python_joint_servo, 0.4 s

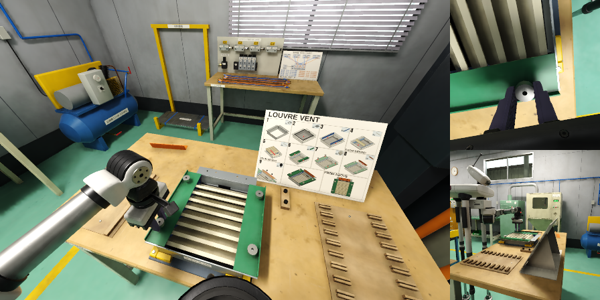R joints -107 93 76 137 77 97 72, 492 194 85, 0 0 -100, -97 23 0, 25. Torso joints 547. Base. Head 0 39. Camera 256 -1 549, 78 0 -63, 0 -100 0
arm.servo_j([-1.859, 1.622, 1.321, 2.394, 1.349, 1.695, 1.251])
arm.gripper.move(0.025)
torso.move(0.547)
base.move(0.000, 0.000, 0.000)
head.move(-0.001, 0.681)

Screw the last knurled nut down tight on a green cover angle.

arm.servo_j([-1.856, 1.624, 1.320, 2.396, 1.351, 1.697, 2.235])
arm.gripper.move(0.019)
